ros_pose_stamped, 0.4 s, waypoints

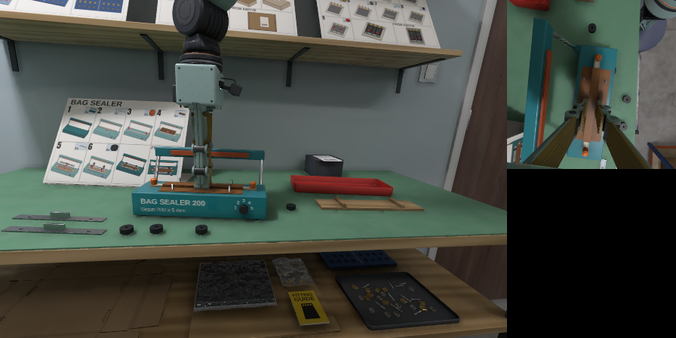R 582 -452 86, 0 0 -100, 13 99 0, 20. Base. Camera 540 101 237, -14 -96 -23, -99 13 4
pose: {position: {x: 0.5817, y: -0.4523, z: 0.0857}, orientation: {x: -0.066, y: -0.998, z: -0.001, w: 0.001}}
gripper: {position: 0.0195}
base: {forward: 0.0000, left: 0.0000, turn_left: 0.000}

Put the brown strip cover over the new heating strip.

pose: {position: {x: 0.5819, y: -0.4522, z: 0.0853}, orientation: {x: -0.066, y: -0.998, z: -0.001, w: 0.001}}
gripper: {position: 0.0308}
base: {forward: -0.0002, left: 0.0000, turn_left: 0.000}
